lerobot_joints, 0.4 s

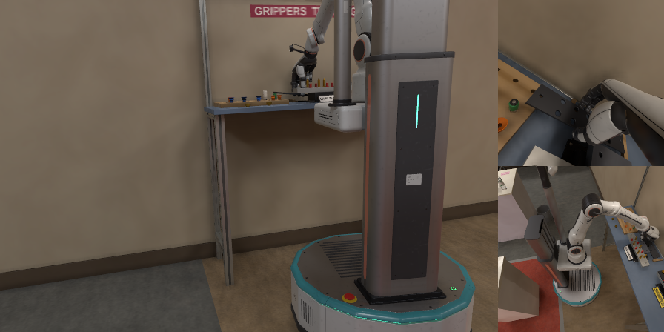R joints -10 15 112 -1 18 -5, 664 131 899, 0 3 -100, 99 15 0, 52, tips 16 43 179, 30 115 178, 5 118 180, -14 53 84, -30 53 78. Torso joints 456. Base. Camera -1203 552 934, 97 -7 -21, -9 -100 -5
{"j1.pos": -9.7, "j2.pos": 15.3, "j3.pos": 112.0, "j4.pos": -1.4, "j5.pos": 17.9, "j6.pos": -5.3, "grip.pos": 38, "thumb_x.pos": 15.9, "thumb_y.pos": 42.6, "thumb_z.pos": 178.8, "index_x.pos": 30.2, "index_y.pos": 114.6, "index_z.pos": 178.4, "middle_x.pos": 5.4, "middle_y.pos": 117.6, "middle_z.pos": 179.8, "ring_x.pos": -13.6, "ring_y.pos": 53.4, "ring_z.pos": 83.6, "little_x.pos": -30.1, "little_y.pos": 53.1, "little_z.pos": 77.7, "t1.pos": 456.4, "forward.pos": 0.0, "left.pos": 0.0, "turn_left.pos": 0.0}

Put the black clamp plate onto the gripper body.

{"j1.pos": -11.7, "j2.pos": 11.2, "j3.pos": 109.5, "j4.pos": -16.6, "j5.pos": 26.8, "j6.pos": 6.3, "grip.pos": 27, "thumb_x.pos": 18.7, "thumb_y.pos": 73.1, "thumb_z.pos": 170.4, "index_x.pos": 29.9, "index_y.pos": 99.0, "index_z.pos": 176.6, "middle_x.pos": 6.2, "middle_y.pos": 103.2, "middle_z.pos": 177.1, "ring_x.pos": -14.4, "ring_y.pos": 52.6, "ring_z.pos": 84.3, "little_x.pos": -29.1, "little_y.pos": 52.8, "little_z.pos": 78.1, "t1.pos": 456.5, "forward.pos": 0.0, "left.pos": 0.0, "turn_left.pos": 0.0}
